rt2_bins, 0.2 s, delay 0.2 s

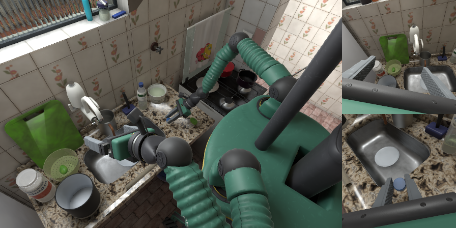R 514 -92 919, 44 55 -71, 78 -62 0, 28. L 403 358 1398, 84 1 -54, -22 -90 -37, 110. Base. Camera 85 520 1906, 35 -52 -78, -79 -61 5

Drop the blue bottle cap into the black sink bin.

0 128 127 128 128 128 128 255 128 126 129 128 128 128 0 128 131 130
